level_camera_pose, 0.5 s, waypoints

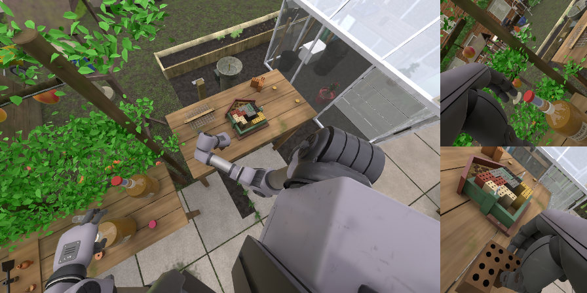R 9 826 344, -1 100 0, 82 0 57, 25, tips 14 26 124, 22 66 125, 5 66 125, -11 40 59, -27 38 54. L -377 532 -71, -29 94 18, 18 24 -95, 72, tips 15 -4 124, 24 -90 126, 5 -90 125, -11 -40 66, -27 -38 59. Base. Head -60 69. Camera 954, 0 93 36, 100 0 0
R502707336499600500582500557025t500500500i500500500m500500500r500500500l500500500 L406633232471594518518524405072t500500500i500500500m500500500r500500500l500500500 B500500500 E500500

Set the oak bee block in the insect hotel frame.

R502690336500600500582500557010t504528491i499486495m500486495r500501498l500502497
